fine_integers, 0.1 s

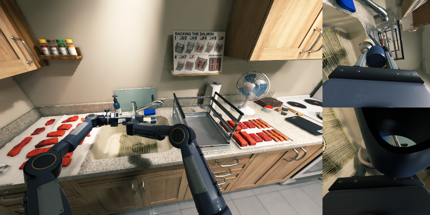R 737 38 268, 85 -24 -47, 46 -9 88, 53. L 692 132 330, 22 -95 -21, -33 -27 90, 50. Base. Head -8 32. Camera 64 -11 808, 84 -12 -53, -14 -99 0
73703,3833,26786,16929,13305,7625,5270,69246,13211,33016,17967,-1519,4439,4951,0,0,0,-1385,5598

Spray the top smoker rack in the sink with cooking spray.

72158,5159,26840,17338,13987,7280,4269,68452,12258,32939,18035,-1111,3758,4002,-6,13,1,-1387,5598
